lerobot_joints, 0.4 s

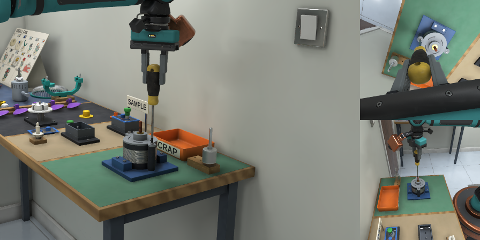R joints 14 1 84 -1 95 -32, 648 -155 251, 0 0 -100, -31 95 0, 31. Camera -278 -803 442, 83 51 -25, 53 -85 4
{"j1.pos": 14.2, "j2.pos": 0.8, "j3.pos": 83.7, "j4.pos": -0.6, "j5.pos": 95.1, "j6.pos": -32.1, "grip.pos": 29}

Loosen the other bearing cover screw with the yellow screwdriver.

{"j1.pos": 14.2, "j2.pos": 0.9, "j3.pos": 83.7, "j4.pos": -0.5, "j5.pos": 94.9, "j6.pos": -90.5, "grip.pos": 20}
